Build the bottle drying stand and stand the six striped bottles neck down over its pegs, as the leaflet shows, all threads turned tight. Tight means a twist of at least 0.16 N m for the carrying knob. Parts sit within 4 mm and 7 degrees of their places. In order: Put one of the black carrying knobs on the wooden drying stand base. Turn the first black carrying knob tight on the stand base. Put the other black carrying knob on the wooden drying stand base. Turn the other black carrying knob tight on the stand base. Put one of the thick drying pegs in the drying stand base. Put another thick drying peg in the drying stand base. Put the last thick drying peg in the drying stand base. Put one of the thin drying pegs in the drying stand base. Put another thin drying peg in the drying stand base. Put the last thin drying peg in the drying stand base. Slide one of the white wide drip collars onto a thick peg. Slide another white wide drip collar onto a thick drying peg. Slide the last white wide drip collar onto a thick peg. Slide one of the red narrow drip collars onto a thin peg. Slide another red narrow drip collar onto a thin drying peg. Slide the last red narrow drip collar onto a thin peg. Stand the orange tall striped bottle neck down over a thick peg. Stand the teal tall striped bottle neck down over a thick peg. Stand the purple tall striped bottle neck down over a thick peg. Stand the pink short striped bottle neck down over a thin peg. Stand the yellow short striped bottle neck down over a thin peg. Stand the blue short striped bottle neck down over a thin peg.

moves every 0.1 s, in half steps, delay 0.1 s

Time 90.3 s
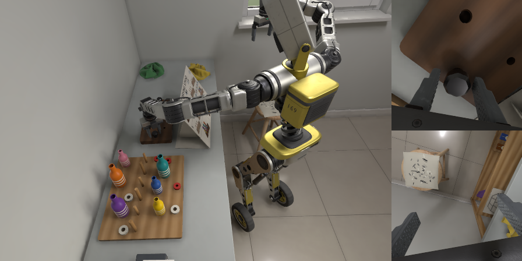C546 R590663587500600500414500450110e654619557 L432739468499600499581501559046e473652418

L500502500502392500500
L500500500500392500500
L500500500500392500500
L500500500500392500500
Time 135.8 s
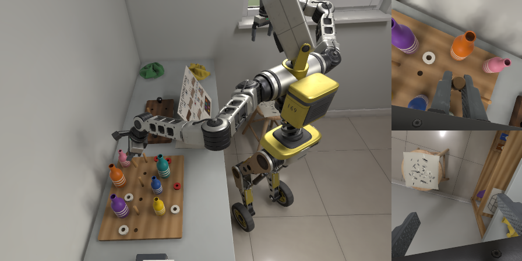C546 R590663587500600500414500450110e654619557 L421693401453588496485496599015e508633370

L504484615505528495500e462512523
L506484615505528495500
L510484614506528497500
L514484613504528497500
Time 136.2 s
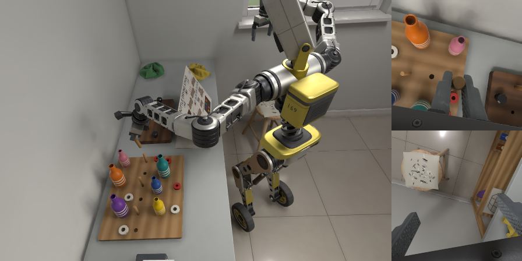C546 R590663587500600500414500450110e654619557 L422690426456590509506493600015e499635375

L518484613504528497500
L522488612504528497500
L522490612504528499500
L520494612504526499500
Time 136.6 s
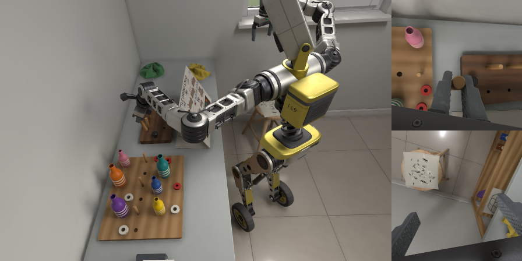C546 R590663587500600500414500450110e654619557 L426687451461590520527490596015e490638384

L518496613502526500500
L514502611502524502500
L510508612503524504500
L506518611501522506500
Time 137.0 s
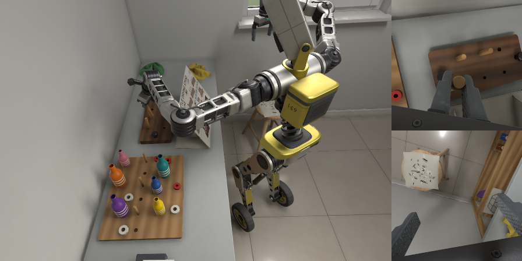C546 R590663587500600500414500450110e654619557 L429686472465590528543489590015e483642394

L499524610501518508500
L491534605502514510500
L484542601502512512500e476524584
L477552596500508512500e484524582
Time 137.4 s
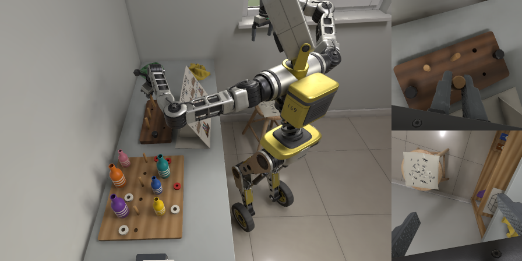C546 R590663587500600500414500450110e654619557 L429693499465587534556491582015e474651416

L469556589500506512500
L468566581500502512500
L464570573501500514500
L467572563501498514500
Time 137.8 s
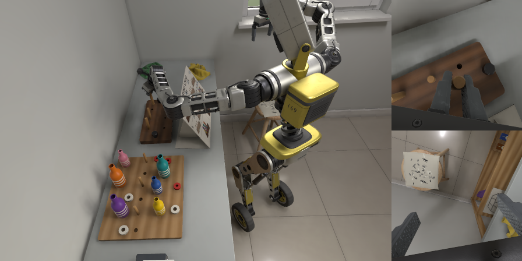C546 R590663587500600500414500450110e654619557 L423704516460585535560496580015e472656430

L472568550502498512500
L483562528
L490552510
L494530501500500502500
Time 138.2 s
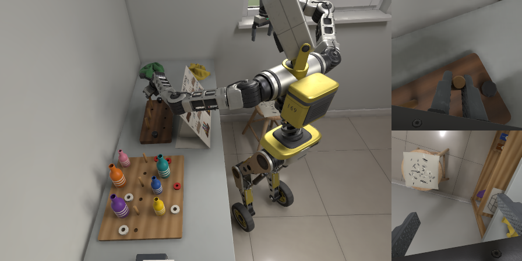C546 R590663587500600500414500450110e654619557 L417720528453581535560500580015e475664445

hold
hold
hold
hold
L500508498
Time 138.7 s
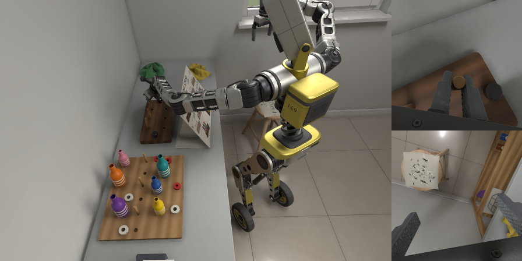C546 R590663587500600500414500450110e654619557 L417723528453581535560500580015e475665445

L500514498
L500516500
L500514500
L500510498
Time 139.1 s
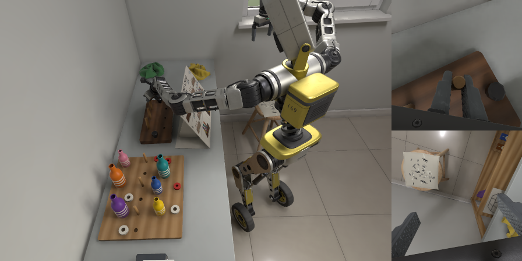C546 R590663587500600500414500450110e654619557 L417725528453581535560500580015e476666446

hold
hold
L500514500
L500526500498500500519
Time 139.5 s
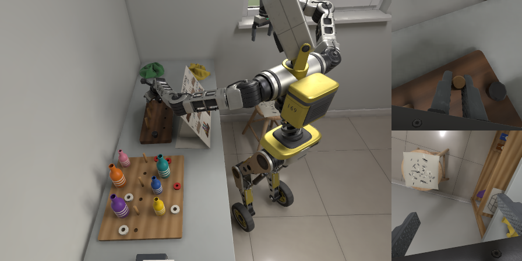C546 R590663587500600500414500450110e654619557 L417726528453581536560500580015e476667446

L500522500
hold
hold
hold
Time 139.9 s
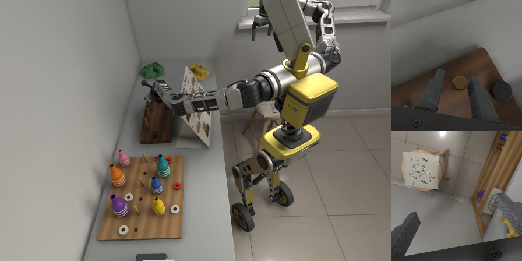C546 R590663587500600500414500450110e654619557 L417730528453581535560500580034e476668447

hold
L500476500
L500450498
L499432484500498498500
L502430467499498494500
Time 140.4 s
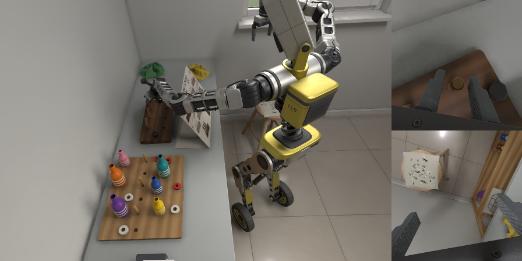C546 R590663587500600500414500450110e654619557 L417723527453581535560500580034e475664444

L503450437497494492500
L504474408494492489496
L505492393494492487500
L506496389493492485500
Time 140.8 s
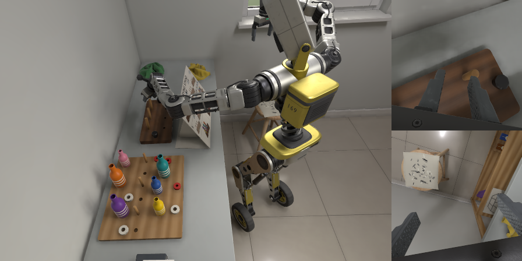C546 R590663587500600500414500450110e654619557 L418713511457585530556499583030e473659428

L508500387493490485500
L506502387493490485500
L506502387493492485500
L506500389493492485500
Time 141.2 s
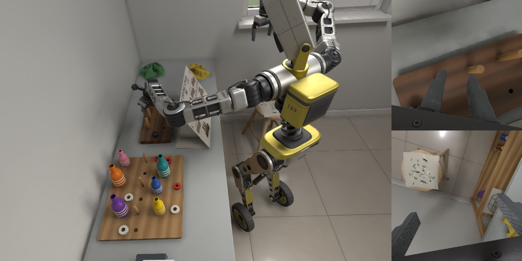C546 R590663587500600500414500450110e654619557 L420713487464590523550497587030e475652410

L506500389494490487500
L506500387494490487500
L506498387493492485500
L506498389493492485500
